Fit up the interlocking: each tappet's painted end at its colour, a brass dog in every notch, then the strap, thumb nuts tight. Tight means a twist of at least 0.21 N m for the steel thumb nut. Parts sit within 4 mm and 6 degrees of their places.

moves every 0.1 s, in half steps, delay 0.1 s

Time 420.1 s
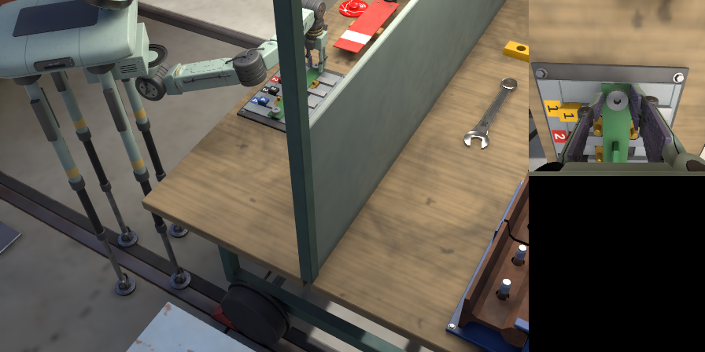C546 R514862735500600501594500465040e459808664

R500498500499392498500
R500500500499392498500
R500502500500392500500
R502500499500390500500
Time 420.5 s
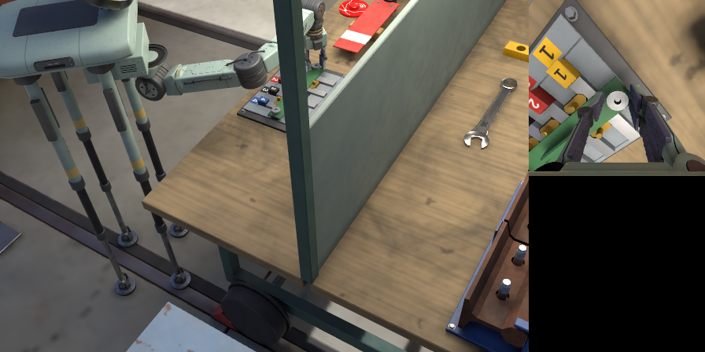C546 R514862735500600501589500545040e459810664

R502500499500390500500
R500500500497390499500
R500500500499390498500
R502500499500392500500
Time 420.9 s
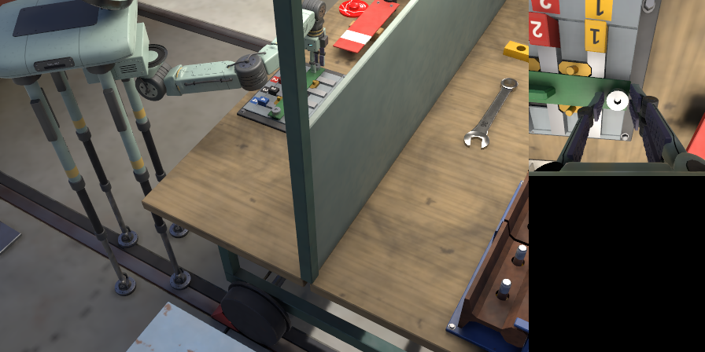C546 R515862735500600500527500596040e459811664

R501500497500394500500
R500500500500412500500
R500500500500436500486
R500500500500464500500
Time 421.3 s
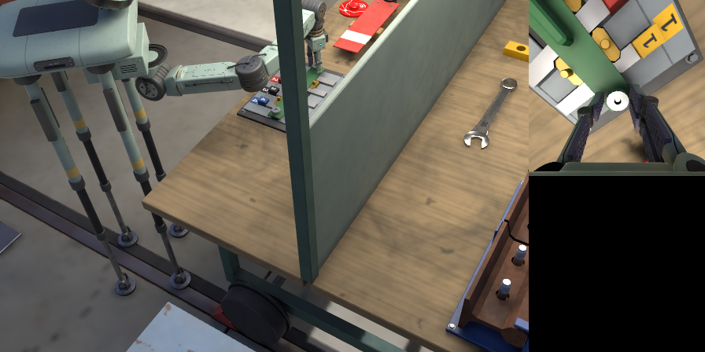C546 R515862735500600500458499591040e460813664

hold
R502500499500498500500
R502500499
hold
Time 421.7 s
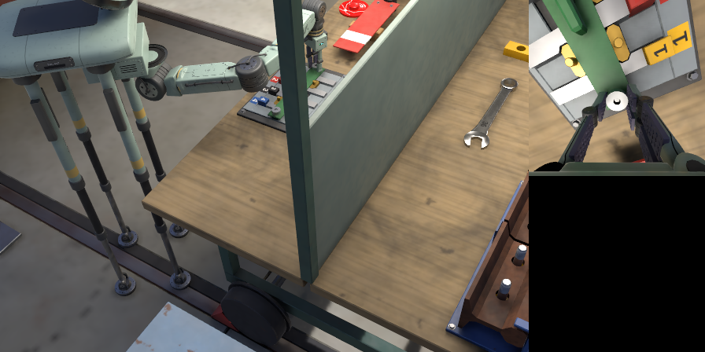C546 R515862735499600500448499585030e460813664

hold
hold
R502500499499526498500
R501500497500554500500
R499500498500580500500
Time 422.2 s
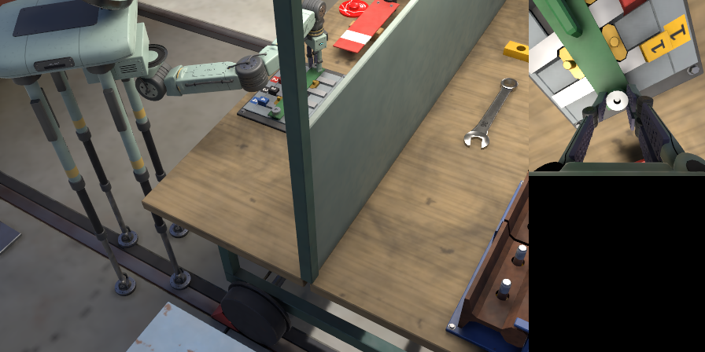C546 R515862735500600500466500594030e460812664

R499500498500598500500e499498498
R497500499500610500500
R497500499501610502500
R498500501501608502500
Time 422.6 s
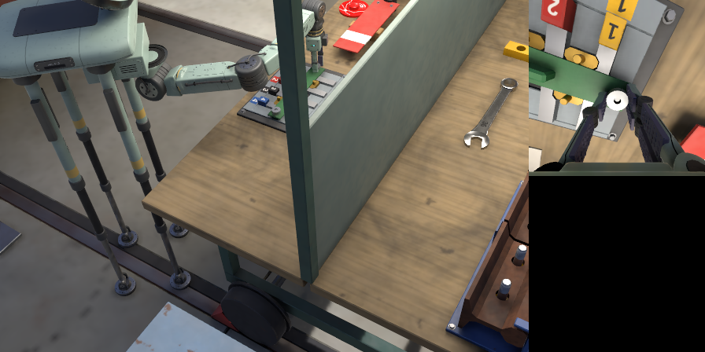C546 R515862735500600500541500591029e459811664

R498500501501610502500
R498500501500610500500
R498500501500610500500
R498500501500612500500
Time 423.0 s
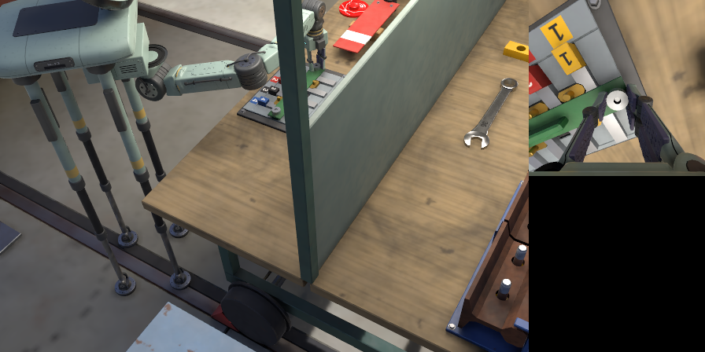C546 R515862735500600500595500531029e459809664

R499500503501610502500
R501500502501608502500
R501500502500608500500
R501500502500610500500e498494501
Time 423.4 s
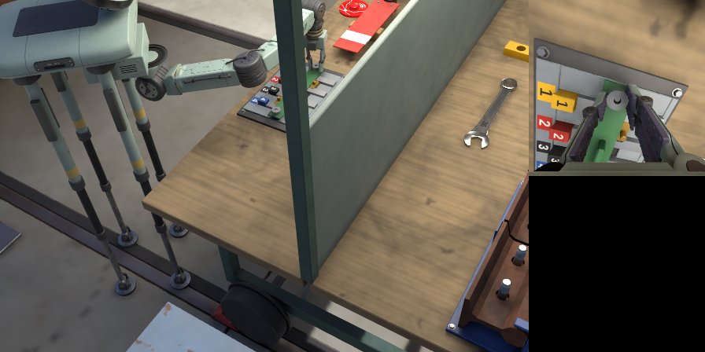C546 R514862735500600500587500451029e458807664

R501500502500608500500
R503500501500610500500
R503500501500608500500
R503500501500610500500
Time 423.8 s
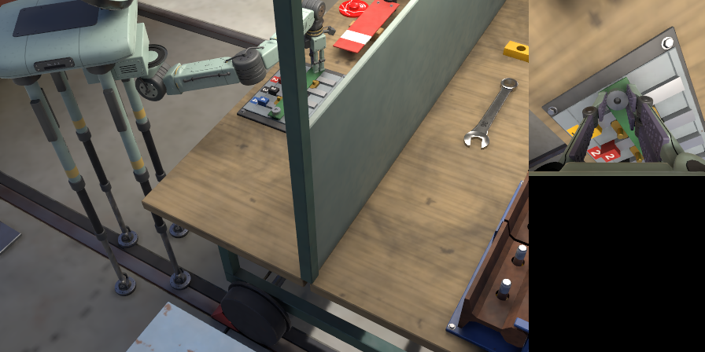C546 R514862735500600500524500403029e458805665

R503500501500610500500
R503500501500612500500
R502500499500608500500
R502500499500610500500
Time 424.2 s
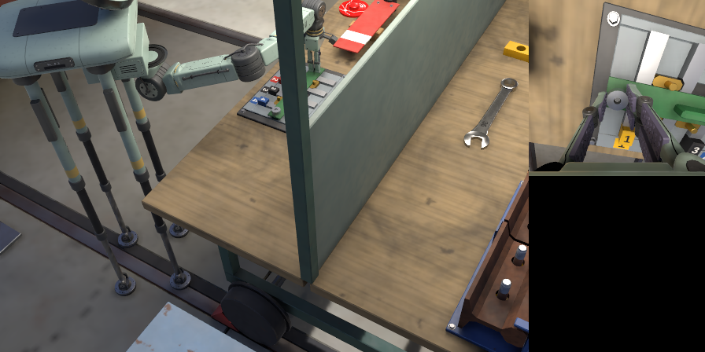C546 R515862735500600500445500416029e458802666

R502500499500610500500
R502500499500612500500
R502500499500606500500
R501500497500590500500
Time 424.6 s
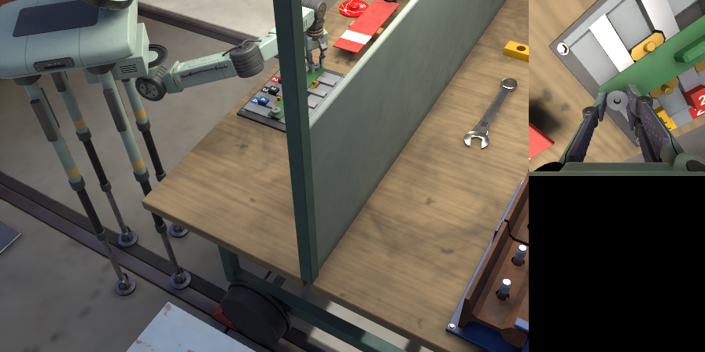C546 R515862735500600500401500483029e457799666

R501500497500566500500
R501500497500536500500
R500500500500512500500
hold
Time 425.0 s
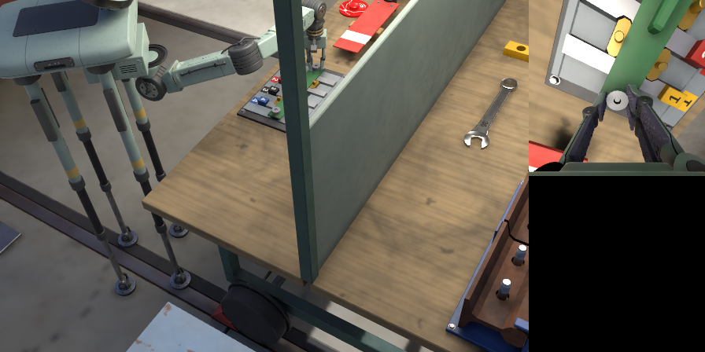C546 R515862735500600500401500514029e456797667

hold
R499500498500500500510
hold
hold
hold
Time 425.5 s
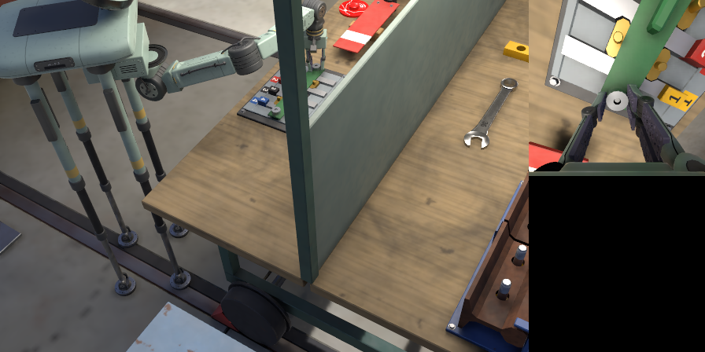C546 R515862735500600500401500515038e456797666

R501500502500496500500
R501500502500474500500
R500500500500446500500
R500500500500418500500
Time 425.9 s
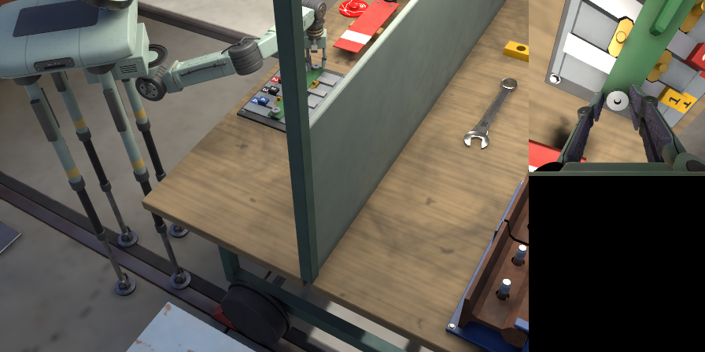C546 R515862735500600500400500501040e456798666

R500500500499398498500
R500500500499388498500
R498500501500388500500
R500500500500386500500
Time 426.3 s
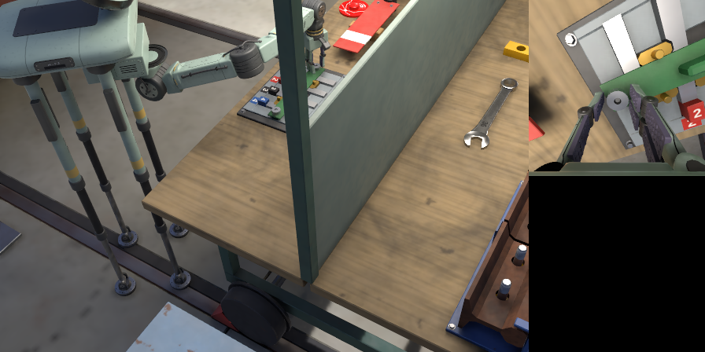C546 R515862735500600500428500431040e457801665

R500500500500386500500
R500502500499386498500
R498500501499386498500
R498500501500386500500
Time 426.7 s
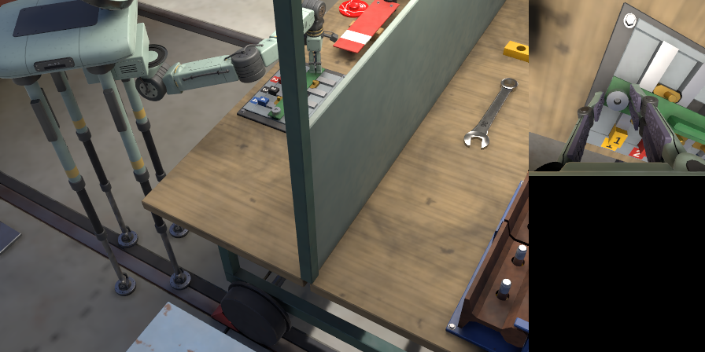C546 R515862735501600500504500400040e458804665

R498500501500386500500
R499500498499388498500
R499500498499388498500
R500500500498386501500
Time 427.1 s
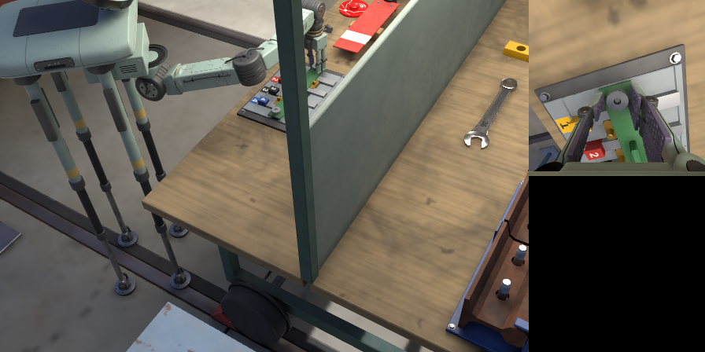C546 R515862735501600501578500438040e458807664

R500502500498384501500
R500500500500386500500
R499500498500386500500
R500500500500386500500
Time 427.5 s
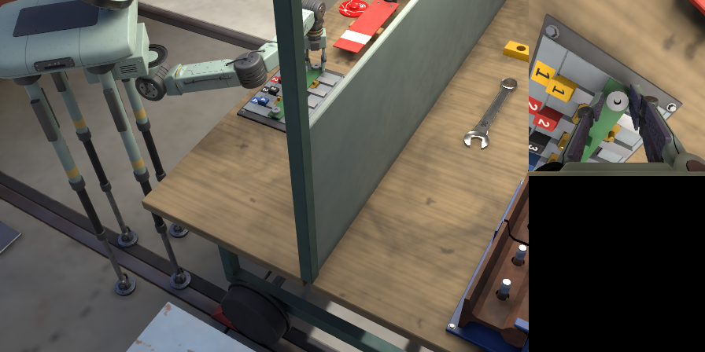C546 R514862735500600500598500519040e459809664

R500500500500388500500
R500500500500406500500
R502500499500434500486
R502500499500462500500
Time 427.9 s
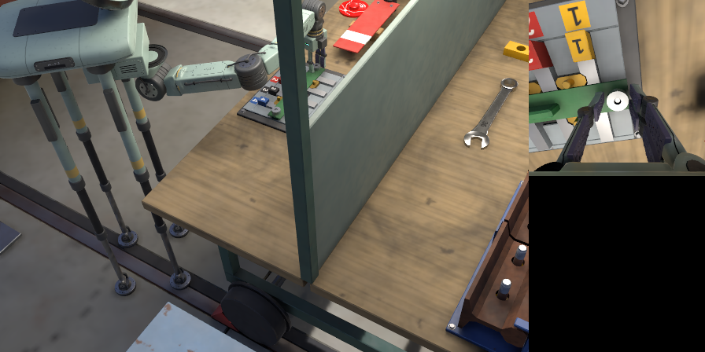C546 R514862735500600500559500581040e459811664

hold
hold
hold
hold
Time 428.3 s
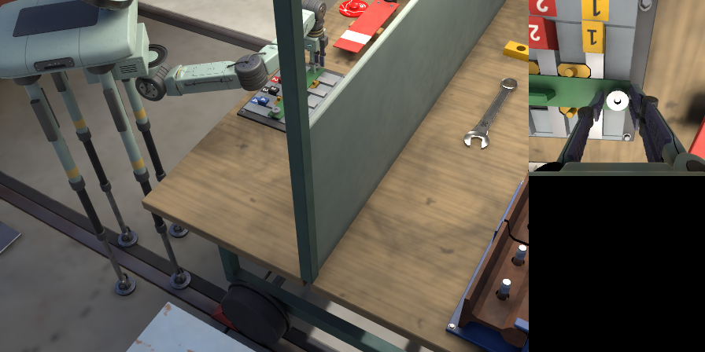C546 R515862735499600500550500587039e459811664

hold
hold
hold
hold
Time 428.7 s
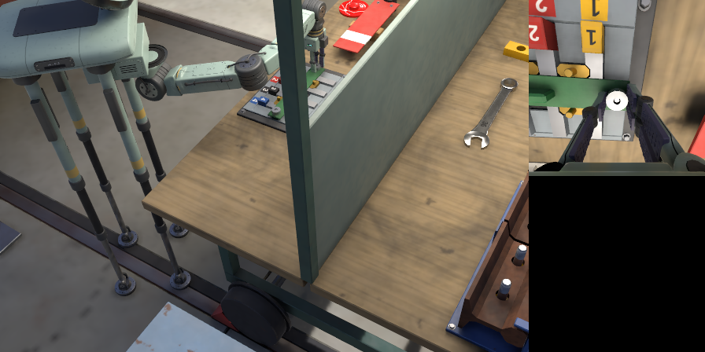C546 R515862735499600500550500587030e459811664

hold
hold
R499500498500526500500
R499500498500556500500
R497500499500582500500
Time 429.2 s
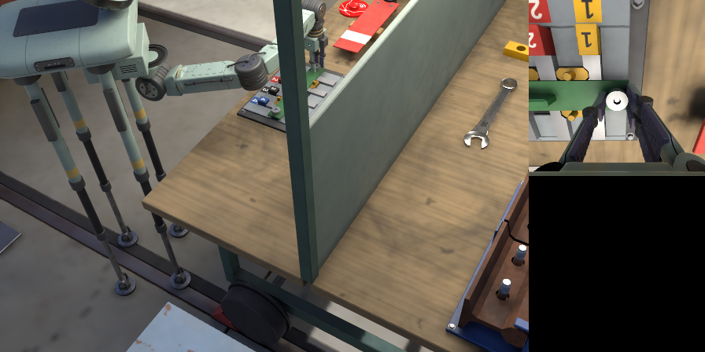C546 R515862735500600500566500575030e459811664

R498500501500602500500
R498500501500610500500e500498500
R500500500500614500500
R500500500500612500500
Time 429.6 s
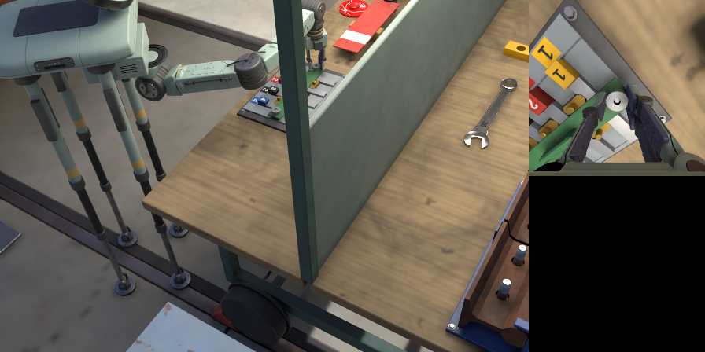C546 R515862735500600500600500506029e459810664

R500500500500614500500
R500500500500614500500
R500500500501614502500
R500500500501612502500
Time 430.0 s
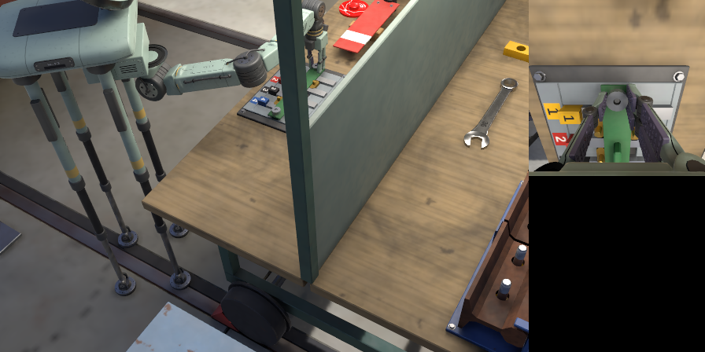C546 R515862735500600500570500429029e459807665

R500500500500614500500
R498500501500612500500
R500500500500614500500
R500500500500610500500
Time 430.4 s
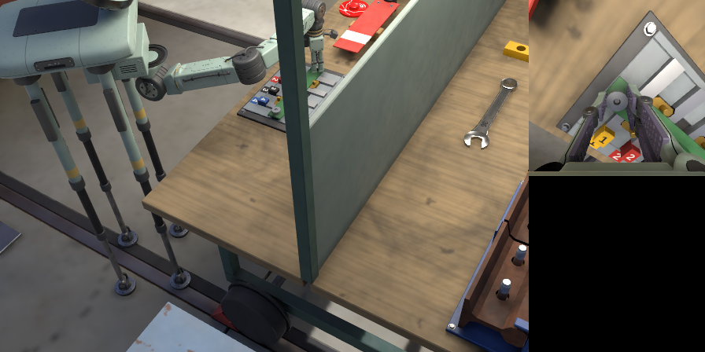C546 R515862735500600500492500400029e458804665

R500500500500608500500
R500500500500590500500
R501500502500570500500
R501500502500538500500
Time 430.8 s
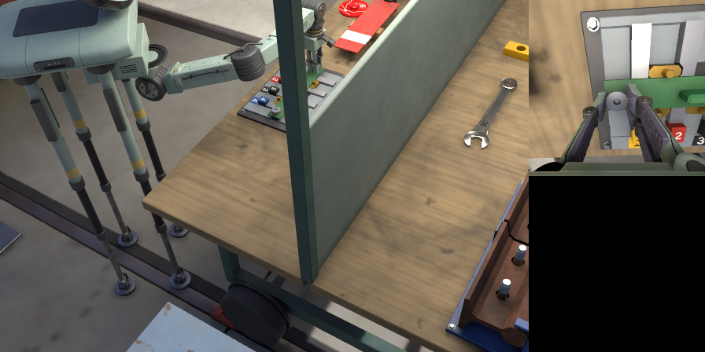C546 R515862735500600499432500427029e457802666

R501500502500514500500
hold
hold
R501500502500508500490
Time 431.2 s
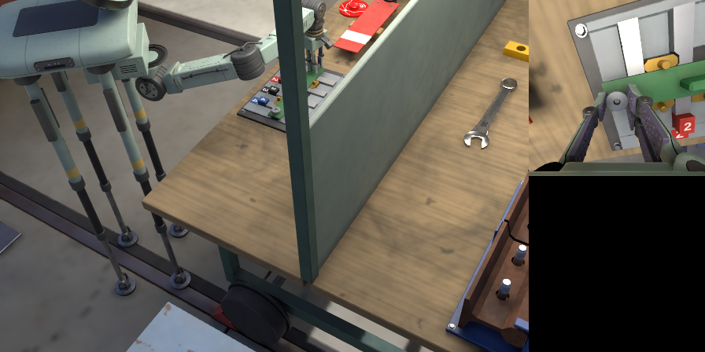C546 R515862735500600499427500432029e457801666

R501500502500516500500
R501500502500520500500
R501500502500520500500
R501500502502520499500
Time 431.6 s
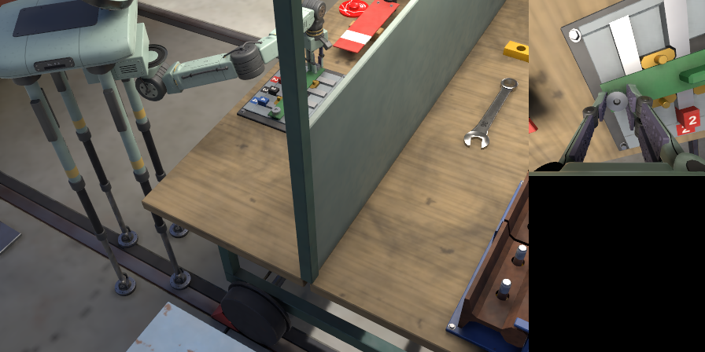C546 R515862735500600499418499443029e457801666

R501500502502520499500
R501500502502520499500
R501500502500520500500
R501500502500520500500
